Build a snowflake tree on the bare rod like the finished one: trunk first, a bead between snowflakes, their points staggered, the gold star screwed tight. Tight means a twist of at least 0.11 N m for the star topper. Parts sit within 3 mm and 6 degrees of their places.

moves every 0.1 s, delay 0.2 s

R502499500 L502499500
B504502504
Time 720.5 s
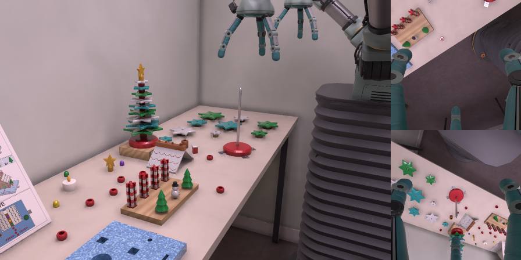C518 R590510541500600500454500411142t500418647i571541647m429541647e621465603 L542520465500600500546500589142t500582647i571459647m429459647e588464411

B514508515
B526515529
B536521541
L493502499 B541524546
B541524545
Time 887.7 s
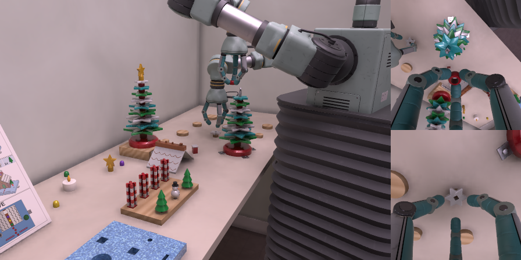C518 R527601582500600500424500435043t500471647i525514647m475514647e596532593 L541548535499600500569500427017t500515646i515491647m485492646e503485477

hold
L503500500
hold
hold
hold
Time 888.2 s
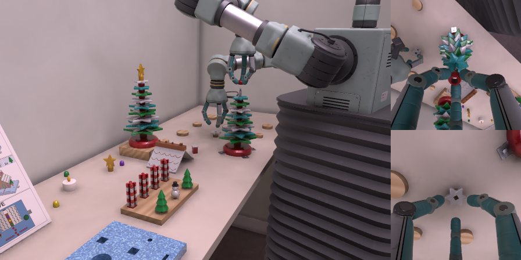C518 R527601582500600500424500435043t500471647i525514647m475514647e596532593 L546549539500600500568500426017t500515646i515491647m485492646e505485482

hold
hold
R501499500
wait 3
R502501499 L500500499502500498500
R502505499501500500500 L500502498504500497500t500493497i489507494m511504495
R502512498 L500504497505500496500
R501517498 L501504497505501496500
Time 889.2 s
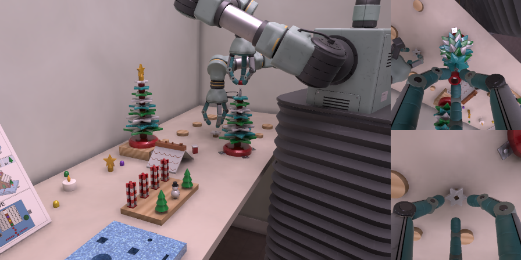C518 R527602582500600500424500435043t500471647i525514647m475514647e596533593 L545550539502600502568500427017t500515646i515492647m485492646e504486480

R501518499 L501505498
R501515499 L501506499502500499500
R502511499 L501508499
R501507499500500500500 L501510499
R501504500 L501511499
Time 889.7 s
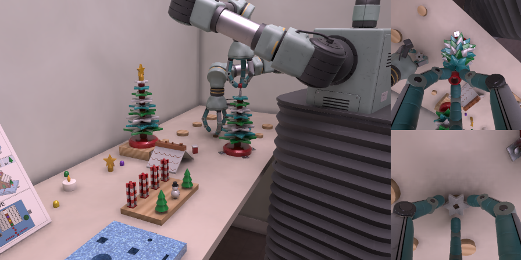C518 R527610581500600500424500435043t500471647i525514647m475514647e596538592 L545553538505600507568502426017t500515646i515492647m486491646e501490478

L501510499
L501506499
hold
hold
L501499500
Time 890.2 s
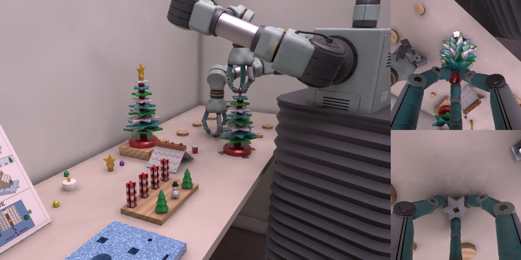C518 R527611582500600500424500435043t500471647i525514647m475514647e596539592 L545557538505600507568502426017t500515646i515492647m486491646e500493478

R501498499
Li487506494
hold
Rt500505500i496498500m505498500 L501500500
L501503500
Rt500505500i496498500m505497500 L501505500
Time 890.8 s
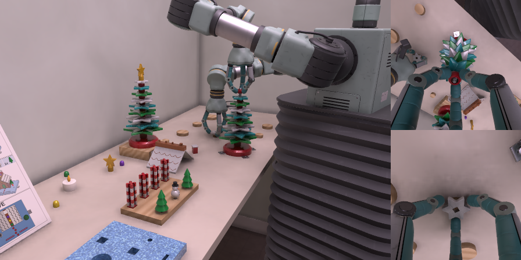C518 R527611581500600500424500435042t500471647i525514647m475514647e596539592 L545557538505600507568502426017t500515646i515492647m486491646e500493478

Rt500505500i496498500m505497500 L501506500
Rt500505500i496498500m505497500 L501505500
Rt500505500i496497500m505497500
Rt500502499i498499499m503498498
Rt500505497i494496497m507496496
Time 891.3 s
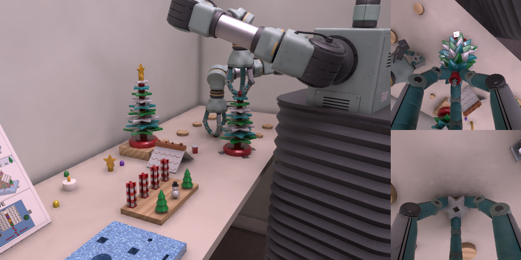C518 R527611582500600500424500435029t500478647i520512647m481511647e596538592 L545560538505600507568502426017t500515646i515492647m486491646e500494479

Rt500508496i489494495m511493494
Rt500509496i489494494m512493494
Ri489494495
Rm511493495
hold
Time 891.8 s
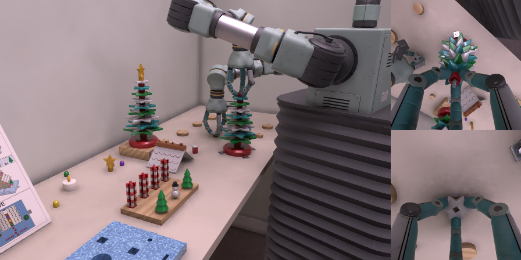C518 R527611581500600500424500435027t500479646i519511646m482511646e596539592 L545560538505600507568502426017t500515646i515492647m486491646e500494479

hold
R502488500 L501498500t500496499i493503497m505502498
R503476499500499500500 L501496500t500499500i499500500m501500500
R506457499500497500500 L501493499t500501500i501499500m499499500
R512443497500493500500 L501489499t500502500i502499500m498498500
R517430495500488500500 L500481498t500504499i503498499m497498499
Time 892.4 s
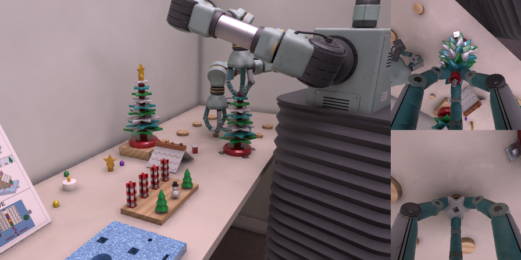C518 R528604581500600500425500434027t500479646i519511646m482511646e596534593 L545559538505600507568501426019t500516647i516491647m484491647e500494479

R520425493500484500500 L497473495500499500500t500509499i506496499m493496500
R521423490500480499500 L487471485499495500500t500513499i510494499m490494500
R521424488500478499500 L475474474499488500500t500510500i508495500
R521424484499475499500e512452499 L458485463498479499500
R521426481499473499500 L445497456498471499500
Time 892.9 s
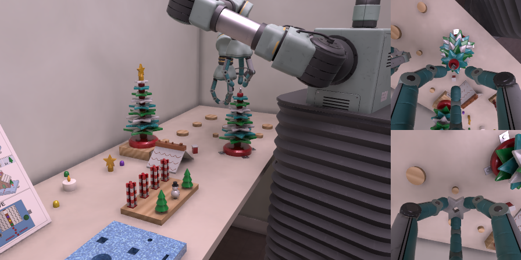C518 R536570579500600501445501416027t500479646i519511646m482511646e604510598 L541548534505600507572501431042t500529646i525486646m475486646e499488471

R520429476500473499500 L437509454497464498500
R519435470500475500500 L435516456497459499500
R515450465500479500500 L434521460496454499500
R511469461499483500500 L433524464496449499500
R504495455500485499500 L432527468496446499500
